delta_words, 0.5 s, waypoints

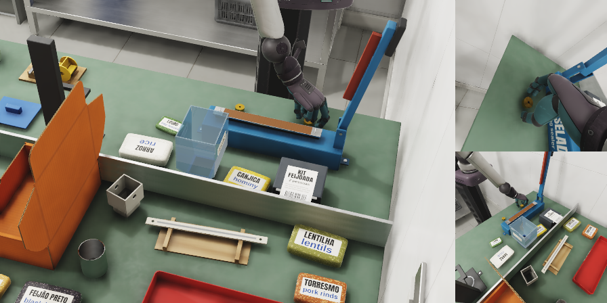R 273 1212 1339, 2 100 -2, 86 -2 -52, 44, tips 15 17 124, 24 76 125, 7 76 125, -10 40 66, -21 39 59. Base. Camera 2055, 3 71 70, 100 -4 0

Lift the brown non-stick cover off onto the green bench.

R left 11 up 99 near 7 tipnear 10 cw 29 tipright 3 close 1t500500500i500500500m500500500r500500500l500500500 B500500500
